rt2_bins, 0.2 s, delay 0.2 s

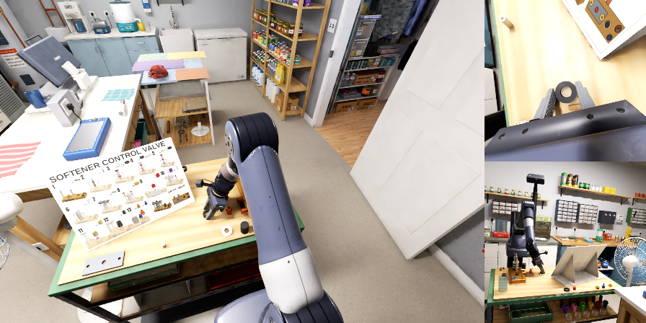R 521 151 29, -4 47 -88, 100 6 -1, 41. Base. Camera 22 133 759, 71 -19 -68, -25 -97 0

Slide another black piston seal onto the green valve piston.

0 129 127 139 128 128 128 184 128 128 128
